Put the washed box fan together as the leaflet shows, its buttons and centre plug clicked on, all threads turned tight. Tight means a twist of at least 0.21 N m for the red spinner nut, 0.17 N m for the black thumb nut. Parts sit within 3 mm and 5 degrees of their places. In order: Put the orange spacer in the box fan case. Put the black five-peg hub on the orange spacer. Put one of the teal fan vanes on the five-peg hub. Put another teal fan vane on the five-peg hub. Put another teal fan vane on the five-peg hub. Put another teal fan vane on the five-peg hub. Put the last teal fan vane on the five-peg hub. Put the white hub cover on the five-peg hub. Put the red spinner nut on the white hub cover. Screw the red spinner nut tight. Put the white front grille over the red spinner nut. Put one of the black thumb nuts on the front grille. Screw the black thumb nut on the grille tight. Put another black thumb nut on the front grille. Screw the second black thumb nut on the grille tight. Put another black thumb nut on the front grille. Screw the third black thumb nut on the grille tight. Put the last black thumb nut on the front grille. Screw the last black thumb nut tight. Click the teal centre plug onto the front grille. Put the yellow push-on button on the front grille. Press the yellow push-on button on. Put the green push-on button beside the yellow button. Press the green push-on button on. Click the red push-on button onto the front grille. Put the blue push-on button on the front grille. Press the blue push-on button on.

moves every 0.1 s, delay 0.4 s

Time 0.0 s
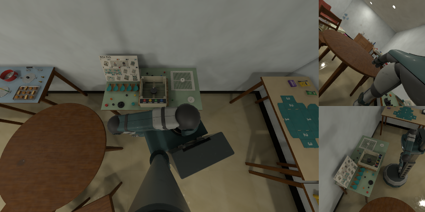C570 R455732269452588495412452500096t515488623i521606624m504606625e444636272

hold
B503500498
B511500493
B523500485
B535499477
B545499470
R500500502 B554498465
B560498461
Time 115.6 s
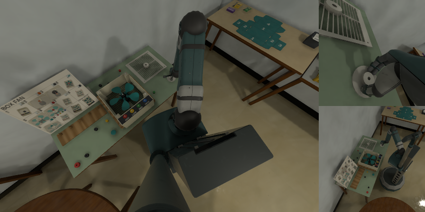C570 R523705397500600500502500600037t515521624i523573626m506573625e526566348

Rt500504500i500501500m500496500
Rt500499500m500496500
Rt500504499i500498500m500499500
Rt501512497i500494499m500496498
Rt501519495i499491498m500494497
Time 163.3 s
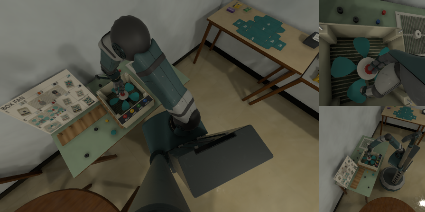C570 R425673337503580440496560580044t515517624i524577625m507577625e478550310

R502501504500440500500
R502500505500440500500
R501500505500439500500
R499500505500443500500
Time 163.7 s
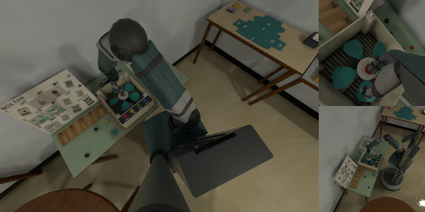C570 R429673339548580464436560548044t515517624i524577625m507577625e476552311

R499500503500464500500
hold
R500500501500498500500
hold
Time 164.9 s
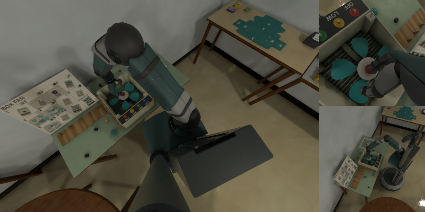C570 R428673346537580548451560437044t515517624i524577625m507577625e474552308

R496501498500444500500
R498509498500464500500
R499516499500490500500
R501513501500522500500
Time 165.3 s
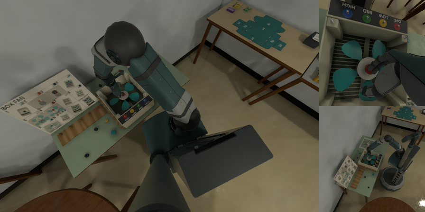C570 R424673347486580559518560422044t515517624i524577625m507577625e475550306

R502507503500547500500
R503505504500559500500i501504501
R504505503500562501500m500505502
R505505503501562501500i501505501
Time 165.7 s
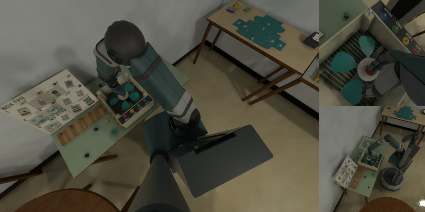C570 R422676345459580544555560442042t515517624i523575625m507575624e475550307

R505505501500562500500i501507502m499506503
R505505500500562500500m499506503
R505506499500562500500i501508501m499507503
R505506498500562500500i502509501
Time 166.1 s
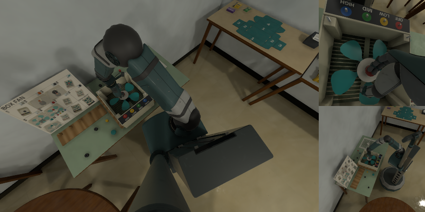C570 R425677346501580560500560420040t515518624i523572624m507573624e473553308

R504506497500562500500i502510501m500508502
R503506497500562500500i502510501m500509502
R502506496499562500500i502511501
R501506495499562499500m500510502
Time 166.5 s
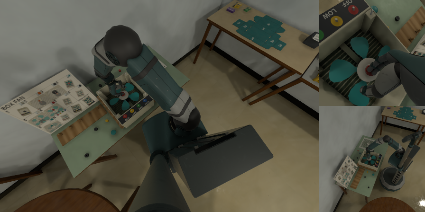C570 R428676345547580538438560450040t515518624i523572625m506573625e472554310

R500506495499562499500i501512500
R498506496499562499500i501513500
R497506496499562499500i501513501m500511503
R497506497499562499500i502513501
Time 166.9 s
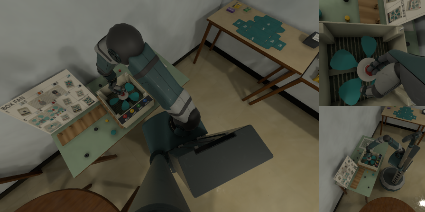C570 R429676341558581488421559517040t515518624i524573625m506574625e473554312

R496506498499562499500i502513501
R496507499499562499500m501511502
R496507500499562499500i502513500m501512502
R496507501499562499500
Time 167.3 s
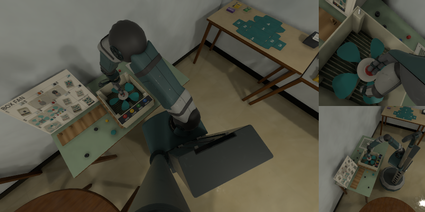C570 R426676338527581447462559571041t515518624i524574625m506574625e475553312

R496507501499562499500i502514500
R496508502499562499500i501513501
R497508503499562500500
R498508503500562500500
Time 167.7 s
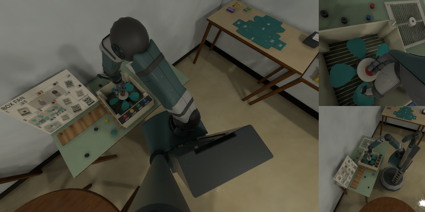C570 R422676338476580445531560574042t515518624i524575625m506575625e477550311

R499507503500558500500m500510503
R499499502500538500500
R499492501500515500500i502512501
R499492500m499506501
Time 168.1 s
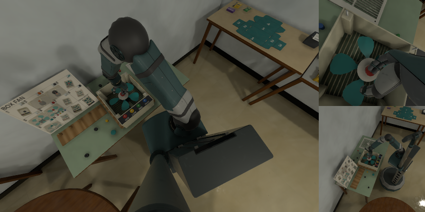C570 R420676341442580484577560522044t515518624i524576625m507577625e477549308

Ri501502500m499499499
Ri499491499m500492498
Ri498489499m500492498
Ri499491499m500494498
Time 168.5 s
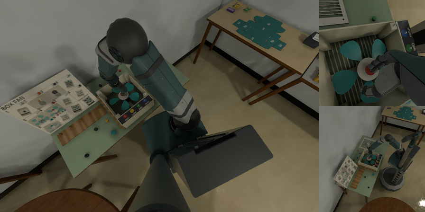C570 R420674343442580516577560479051t515518624i525584626m507584628e477549306

R502499500500498501500t500503500i499502500m500497499
R503496500501492502500t500499500i500499500m500499500
R503493501503481503500
R504492501505468505500
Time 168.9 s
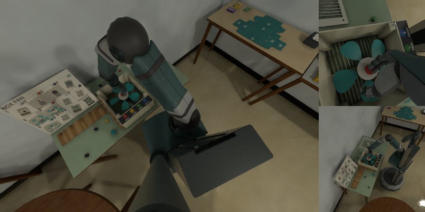C570 R420673343442580516577560479047t515517624i524580626m506579626e478548306

R505495502508458506500i500499500
R505498502511451506500
R504501501514448505500
R502503502516447503500
